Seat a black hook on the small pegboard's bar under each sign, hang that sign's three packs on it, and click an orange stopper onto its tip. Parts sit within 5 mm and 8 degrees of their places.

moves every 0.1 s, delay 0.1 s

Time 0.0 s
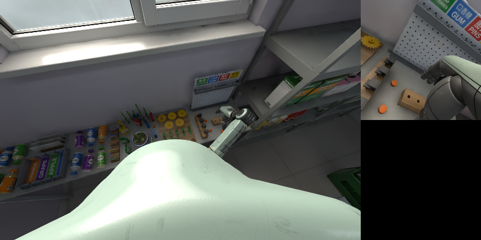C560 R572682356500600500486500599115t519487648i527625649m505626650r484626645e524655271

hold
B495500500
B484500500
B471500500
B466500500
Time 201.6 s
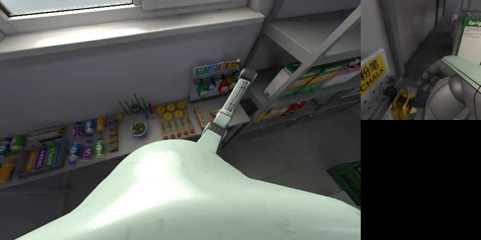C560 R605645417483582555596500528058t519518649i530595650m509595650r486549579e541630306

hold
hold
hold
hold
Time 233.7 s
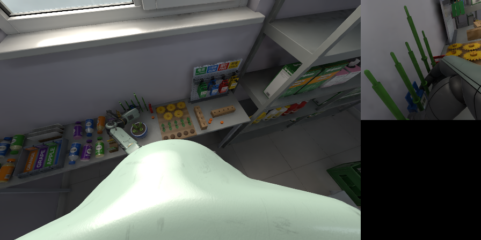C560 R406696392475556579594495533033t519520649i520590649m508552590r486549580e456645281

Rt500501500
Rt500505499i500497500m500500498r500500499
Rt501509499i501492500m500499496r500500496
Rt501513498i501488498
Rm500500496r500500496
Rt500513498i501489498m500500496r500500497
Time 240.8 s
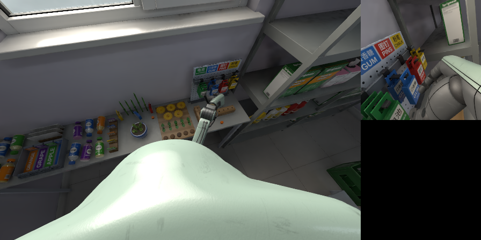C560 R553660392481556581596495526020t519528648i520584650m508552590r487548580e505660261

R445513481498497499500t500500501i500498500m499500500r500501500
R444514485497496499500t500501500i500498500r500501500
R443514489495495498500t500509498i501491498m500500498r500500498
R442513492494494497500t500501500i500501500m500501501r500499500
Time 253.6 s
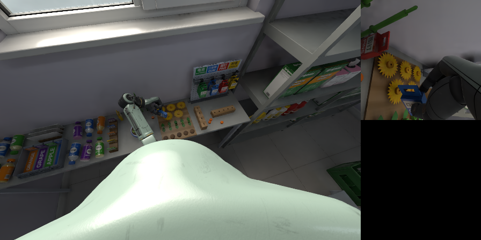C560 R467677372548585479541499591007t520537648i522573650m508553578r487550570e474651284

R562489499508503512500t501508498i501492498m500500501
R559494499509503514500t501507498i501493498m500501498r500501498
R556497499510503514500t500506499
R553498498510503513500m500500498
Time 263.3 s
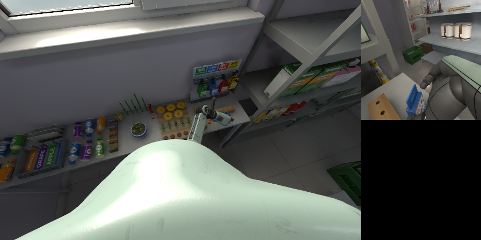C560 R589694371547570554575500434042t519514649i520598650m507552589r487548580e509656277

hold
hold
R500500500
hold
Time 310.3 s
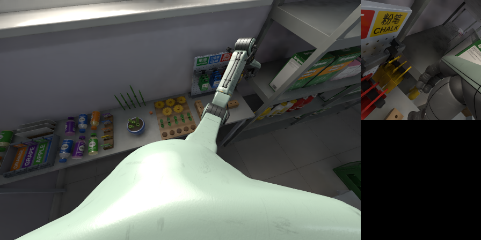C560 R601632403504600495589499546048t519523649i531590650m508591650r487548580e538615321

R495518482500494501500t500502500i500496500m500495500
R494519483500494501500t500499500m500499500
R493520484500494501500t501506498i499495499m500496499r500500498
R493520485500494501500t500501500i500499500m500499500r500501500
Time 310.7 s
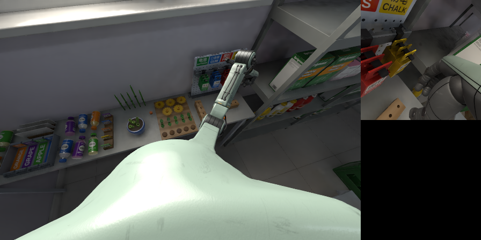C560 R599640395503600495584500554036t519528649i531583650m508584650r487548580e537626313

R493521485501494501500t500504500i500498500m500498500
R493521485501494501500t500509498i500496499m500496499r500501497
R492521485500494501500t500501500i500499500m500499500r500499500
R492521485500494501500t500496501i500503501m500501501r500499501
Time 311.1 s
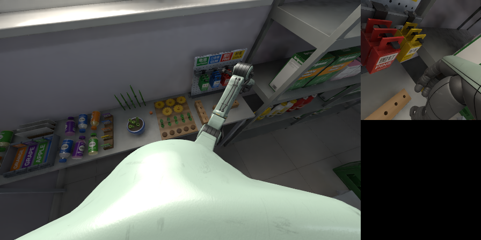C560 R595649388502600497579500562028t520534648i531580650m508581649r486549579e535635304

R493521485501494501500i500504501
R493520485501494500500
R492520485500494500500t500499500m500501500
R492521485500495501500
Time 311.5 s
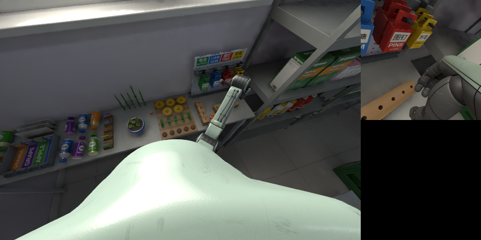C560 R592658382502600498572500569033t520530649i531582650m508582650r487548580e531642295

R493521485501494501500
R493521485501494501500
R493520485500494501500
R492520485500494501500
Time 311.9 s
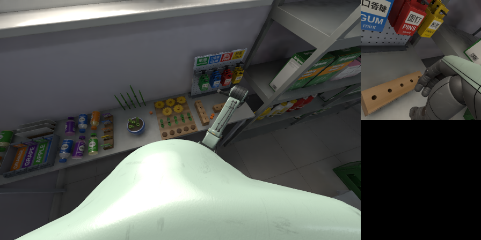C560 R589667375501600499566500575033t520530649i530582650m508582650r487548580e527648286

R492521485501494501500
R493520486501494501500
R495515489500496501500
R496510493500497500500
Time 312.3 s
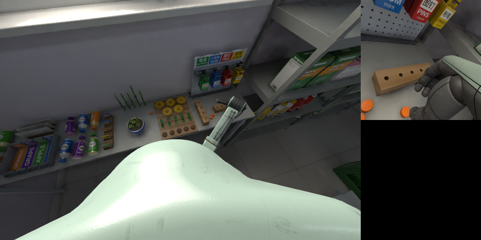C560 R585676368500600500559500581033t520530649i530582650m508582650r487548580e524653278

R498506496
hold
hold
R500505500
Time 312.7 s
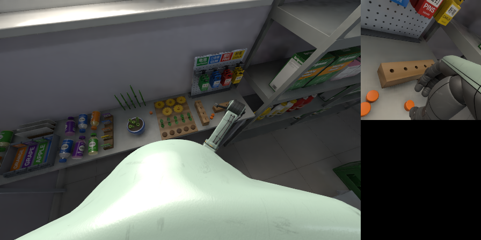C560 R584679366500600500556500583033t520530649i530582650m508582650r487548580e522654276

R500511500
R500515500
R500517500
R500517499
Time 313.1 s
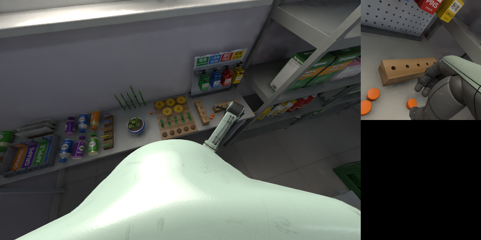C560 R584683367500600500556500583033t520530649i530582650m508582650r487548580e522655275

R500514499
R500510500
R500506500
R500503500
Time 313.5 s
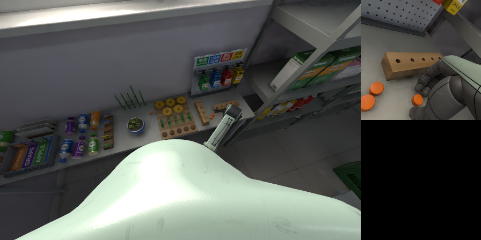C560 R585690366500600500556500583033t520530649i530582650m508582650r487548580e521655273

hold
hold
Rt500504500i500496500m500496500
Rt500505500i500494500m500495500
Rm500495500
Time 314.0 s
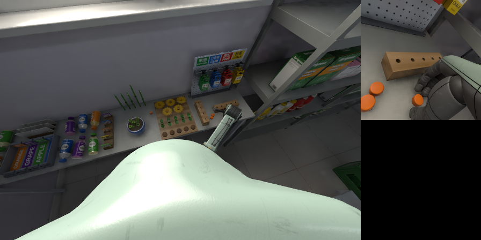C560 R585690367500600500556500583033t520530649i530582650m508582650r487548580e521655274

Rt500506500i500494500m500495500
Rt500506500i500495500m500495500
R500503500500500500500t500506500m500496500
Rt500503499m500499499
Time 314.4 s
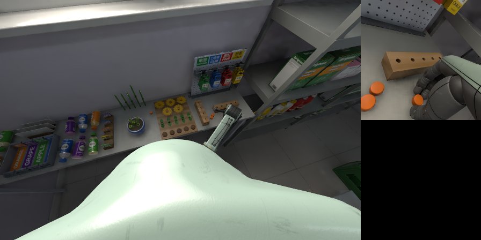C560 R585690367500600500556500583022t519533649i531574650m508575650r487548580e521655274

Rt501509498i500496499m500496499r500500499
Rt501515496i499493498m500494498r500500496
Rt501518495i499491497m499492497
R500501501r500500496
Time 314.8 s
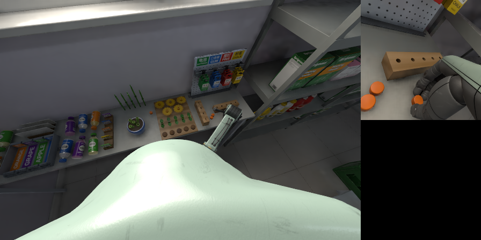C560 R585690366500600500556500583016t520536649i531571650m508572650r487548578e521655274

R500497501t501515496i499493498r500500497
R502488502502500501500t501514497m500494498r500500497
R504478504506501503500t501513497r500501497
R508473508512503506500t501511497i499494498m500495498r500501497
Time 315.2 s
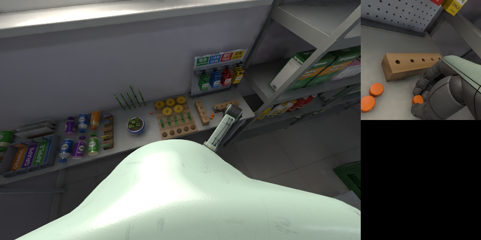C560 R585688367499600501556500583015t519538649i531571650m507572649r487548574e521655274

R512472513518505510500t501509497i499496498m500496498r500501497
R515470516522506512500t501506498i499497499m500497499r500501497
R516470518525506513500t501505499m500498499r500501498
R516471519526506514500t501508498i499496499m500496498r500501499
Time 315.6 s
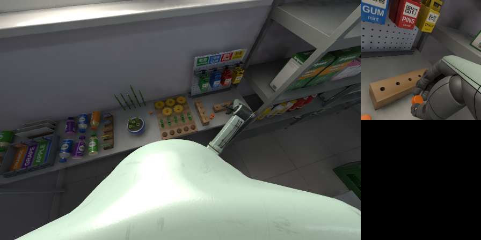C560 R589675373487596526562488577016t519537649i531571650m508572650r486550570e525654273

R516471519526506514500t501511497i499494498m500495498r500501499
R516472519526506514500r500501499
R515474520526506514500
R514474521527507514500m500495498
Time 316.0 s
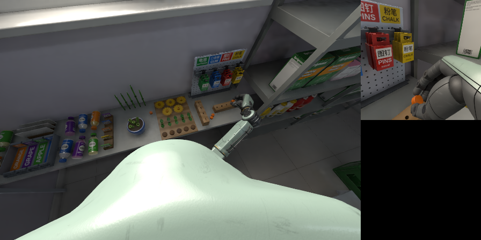C560 R595661383472574561573474564015t520537649i531571650m508572649r486551568e530653272

R514473521527507514500
R513475520525506513500
R512479518522506512500
R510481517520506511500
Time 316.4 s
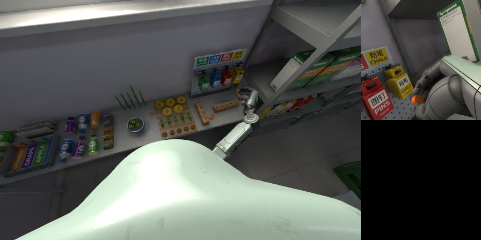C560 R602647393467538587584469545015t520537649i531571650m508572649r486551568e532652274

R508483515517505509500
R507485513515504508500
R506487512513503507500
R506489510511503506500
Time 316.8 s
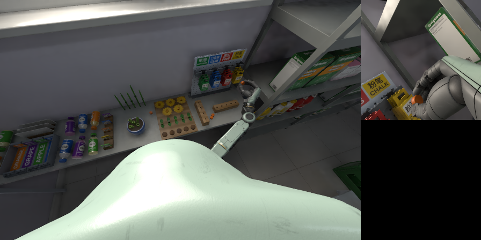C560 R606639400470509595591472531015t520537649i531571650m508572649r486551568e534650278

R503493506507502504500
hold
R500499500
hold
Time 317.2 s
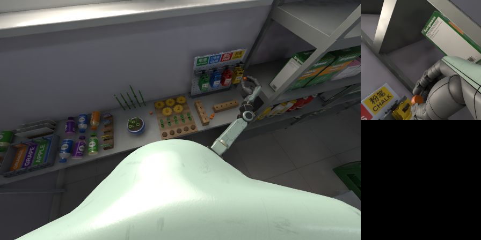C560 R608635403473497596593475526015t520537649i531571650m508572649r486551568e535648281

hold
R499500502
R499499504501501500500
R498498509
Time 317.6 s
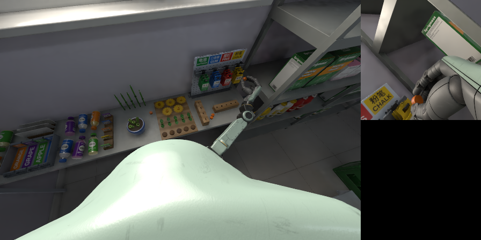C560 R608635404473496596593474525015t520537649i531571650m508572649r486551568e535648281

R496498514
R495498517500501500500
R495499517
R496498514
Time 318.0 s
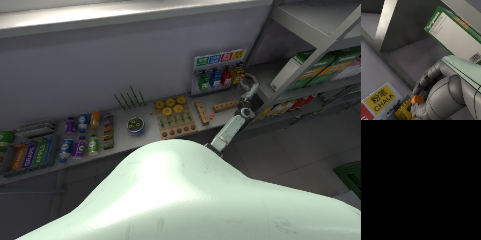C560 R606634410474496597594474524015t520537649i531571650m508572649r486551568e535646284

R497499510
R498499508
R498500508
R498500507
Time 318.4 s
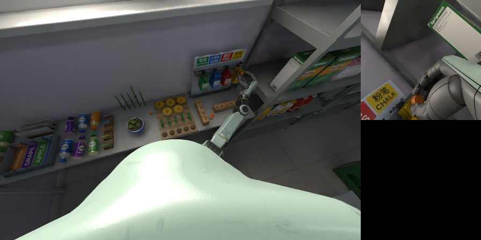C560 R605634415474496597594474524015t520537649i531571650m508572649r486551568e536645288

R498499505
R498500504t500512497i499494498m500494497r500501499
R498500504t500513497m500493497
Rt500514497i498493498
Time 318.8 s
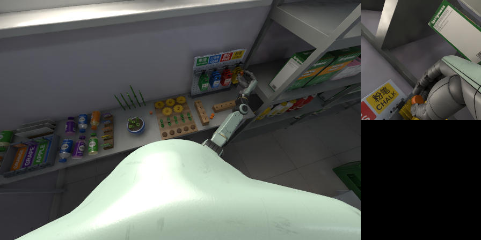C560 R605633416474496597594474524015t520537648i531570650m508571649r486551568e536644289

hold
Ri499494498m499494498
R498501503t501512497i499495498m499495498
Rt501511497
R499501501t500510498i499496499
R500501499i499495499
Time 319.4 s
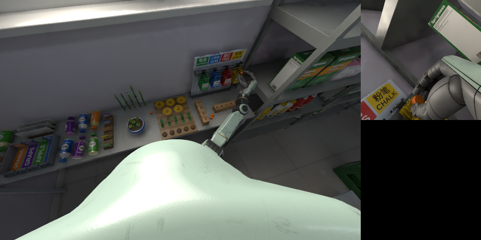C560 R605633416474496597594474524015t519537649i530570649m508571649r486552567e536644289

R500500498t500510497
R500500497m500496499
R501500497t500508498i499496499
hold
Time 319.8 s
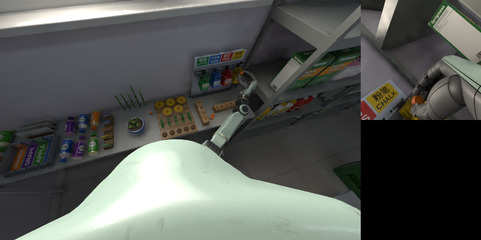C560 R605634414474496597594474524015t519537649i530571650m508572649r486552567e536644288

Rt500507498m500496498r500499501
Rt500506499i500497499
Rm500497499r500499501
Rt500503500i500499500m500499500
Rt500501500i499500500m500501500r500501499
Rt500500499i499501500
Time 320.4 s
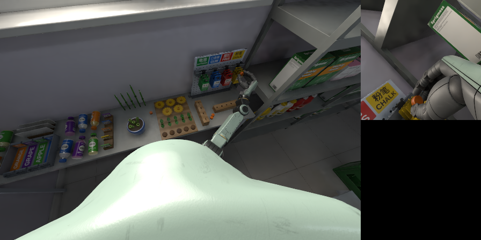C560 R605634414474496597594474524017t519536649i531571650m508572650r486551568e536644288

Rt500499500
Ri500501500m500501500
Rt500498500i500502500m500502500
Rt500495499i500507500m500506500r500499502
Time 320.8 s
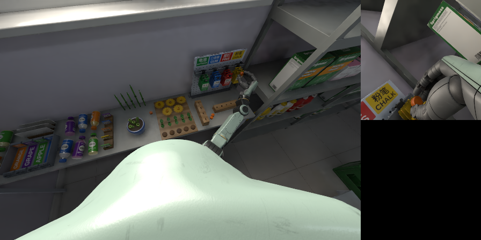C560 R605634414474496597594474524020t519534649i530572650m508573650r486552567e536645288

Rt501494499i500510500m500508500r500497507
Rt501496500r500497508
Rt501500500i501504500r500498508
Rt500501500r500499506
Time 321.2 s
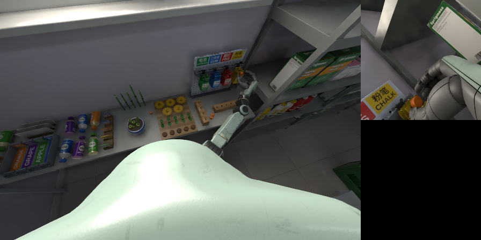C560 R605634414474496597594474524034t519529649i530582650m508581650r487549574e536645288

hold
R500500498r500500502
R501500494
R502501488500499499500r500500501
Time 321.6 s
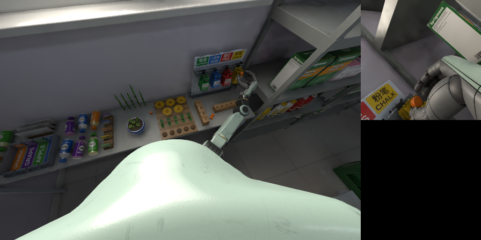C560 R605634413474496597594474524033t520530649i531582650m508582650r487548579e536645287

R502502483500498497500
R499505480498495493500
R495509479497491489500
R490512481496486485500
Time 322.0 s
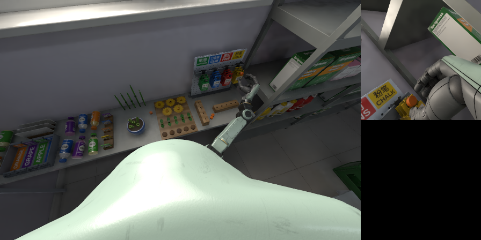C560 R605636406469500595590468529033t519530649i531582650m508582650r487548580e536647283

R485514484494483480500
R483515485493481478500
R481516486493480477500
R480516486493480477500
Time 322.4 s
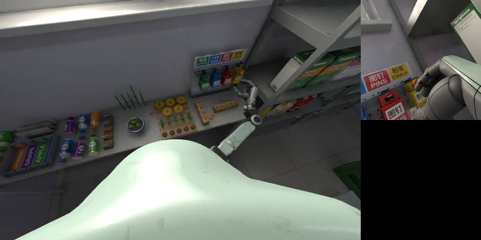C560 R597643398449520584567448553033t519530649i531582650m508582650r487548580e541645281

R480515486492480477500
R480515486492480477500
R479515487493480477500
R478515487493479477500
